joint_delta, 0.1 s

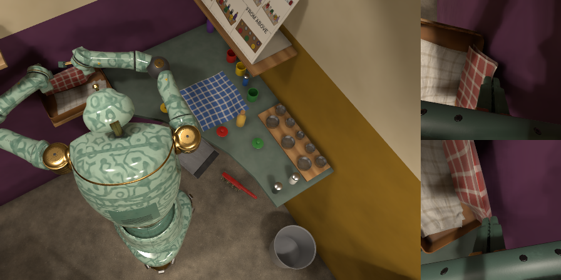R joints 120 -7 -83 77 -142 100 -56, 583 148 161, 55 19 -81, 76 28 59, 2. L joints 110 65 -67 128 118 -131 34, 523 318 163, 55 20 -81, 76 29 58, 2. Torso joints 182. Base. Camera -434 -187 1451, 39 -10 -91, -18 -98 3

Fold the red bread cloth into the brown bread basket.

R493507484514497479522499 L476504502512463515494499 B500500500
